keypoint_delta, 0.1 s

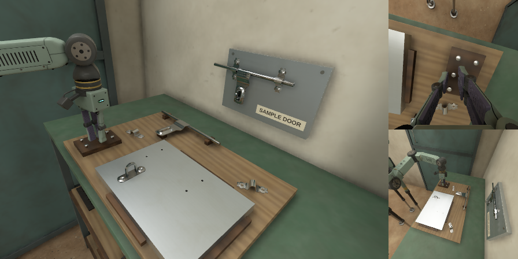R -272 340 541, 0 100 -1, -85 0 53, 21. Camera 406, 3 49 87, 100 -6 0

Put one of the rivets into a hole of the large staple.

R501506499499501502499500502
